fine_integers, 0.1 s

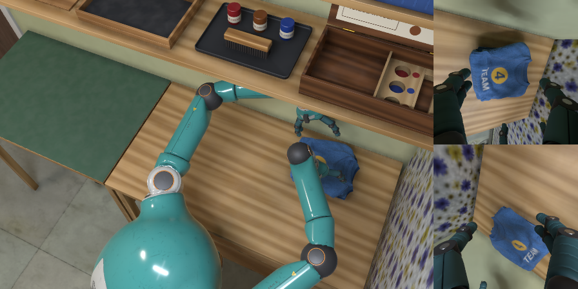R 581 67 173, 42 -15 -90, -84 31 -44, 101, tips 0 -59 147, 12 60 148, -12 59 147. L 650 252 183, 27 -25 -93, 69 -62 37, 119, tips 0 68 146, 12 -67 147, -12 -68 147. Base. Camera 102 -427 1506, 13 50 -86, 93 -36 -7
58100,6659,17328,-16117,23199,-5358,10128,0,-5913,14654,1152,5960,14759,-1152,5889,14718,65041,25230,18256,25491,11333,2096,11884,0,6841,14569,1152,-6725,14708,-1152,-6783,14693,0,0,0

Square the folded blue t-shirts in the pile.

58638,6159,16757,-17196,21693,-5835,9137,0,-5913,14554,1152,6060,14659,-1151,5889,14618,65045,25229,18254,25495,11336,2098,11834,0,6830,14575,1152,-6714,14717,-1152,-6773,14701,4,-5,-1
